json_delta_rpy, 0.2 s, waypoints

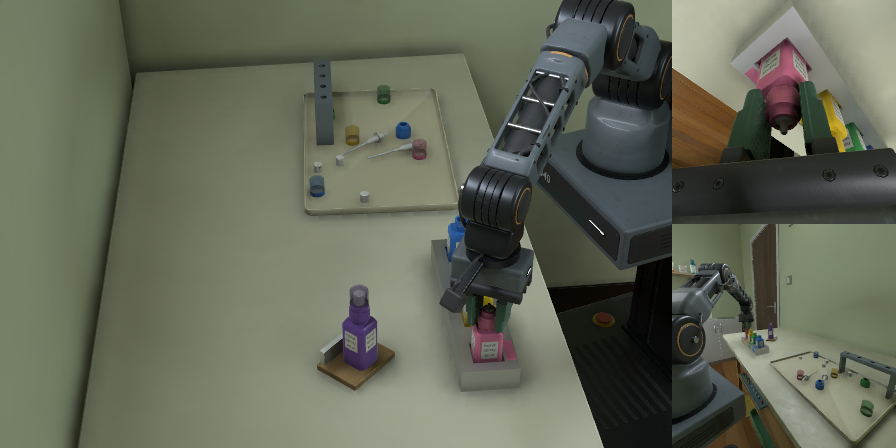R 512 367 104, -1 -1 -100, 70 -71 0, 27. Base. Camera 1086 1373 1082, -27 -76 -58, -93 36 -3

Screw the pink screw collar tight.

{"arm": {"position": {"x": 2.2, "y": 0.7, "z": 0.0}, "rotation": {"roll": 0.1, "pitch": -0.5, "yaw": -28.0}, "grip": 0.20}}
